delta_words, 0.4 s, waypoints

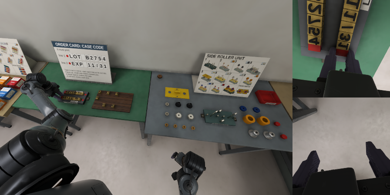R 201 744 6, 0 100 0, 74 0 -67, 94. L -660 709 440, 1 100 0, -12 0 -99, 22. Base. Head 42 59. Camera 1606, 0 85 52, 100 0 0

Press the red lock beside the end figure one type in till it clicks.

R right 0 L up 3 tipaway 0 open 14 B500500500 E499500
